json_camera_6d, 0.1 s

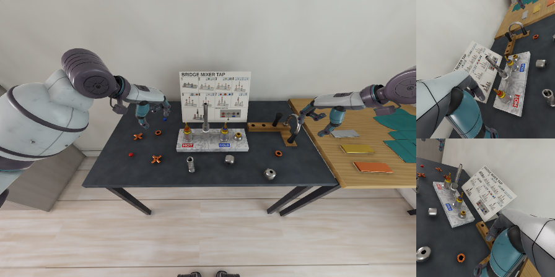R 411 -49 551, 0 65 76, -56 -63 54, 39, tips 21 17 153, 21 99 155, 9 54 93. L -207 -80 554, -13 54 83, -67 57 -47, 48, tips 22 -11 153, 22 -104 155, 8 -54 93. Base. Head 0 50. Camera 1412, 0 -64 -77
{"right": {"position": [0.411, -0.049, 0.551], "rotation": [-0.829, 0.427, -0.363, -0.560, -0.627, 0.541], "gripper": 0.039, "thumb": [0.021, 0.017, 0.153], "index": [0.021, 0.099, 0.155], "middle": [0.009, 0.054, 0.093]}, "left": {"position": [-0.207, -0.080, 0.554], "rotation": [0.728, 0.619, -0.295, -0.674, 0.568, -0.473], "gripper": 0.048, "thumb": [0.022, -0.011, 0.153], "index": [0.022, -0.104, 0.155], "middle": [0.008, -0.054, 0.093]}, "base": [0.000, 0.000, 0.000], "head": [0.002, 0.871]}

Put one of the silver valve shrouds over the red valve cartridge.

{"right": {"position": [0.411, -0.049, 0.552], "rotation": [-0.828, 0.426, -0.363, -0.560, -0.628, 0.540], "gripper": 0.040, "thumb": [0.021, 0.017, 0.153], "index": [0.021, 0.098, 0.155], "middle": [0.009, 0.054, 0.093]}, "left": {"position": [-0.164, -0.056, 0.562], "rotation": [0.618, 0.732, -0.287, -0.771, 0.493, -0.404], "gripper": 0.042, "thumb": [0.022, -0.019, 0.153], "index": [0.022, -0.098, 0.155], "middle": [0.008, -0.054, 0.090]}, "base": [0.000, 0.000, 0.000], "head": [0.002, 0.872]}
